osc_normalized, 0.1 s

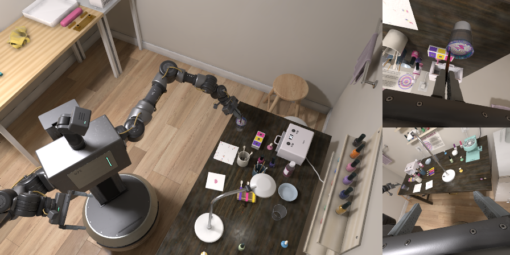R 366 -97 450, 41 69 -60, 68 -66 -31, 110. L 226 852 150, 63 33 -70, -47 88 0, 6. Base. Camera 910 42 1583, -46 31 -83, 58 82 -2

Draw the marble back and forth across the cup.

[0.000, 0.000, 0.000, 0.000, 0.000, 0.000, -1.00, -0.008, 0.031, 0.001, 0.000, 0.000, 0.000, 1.00, 0.000, 0.000, 0.000]
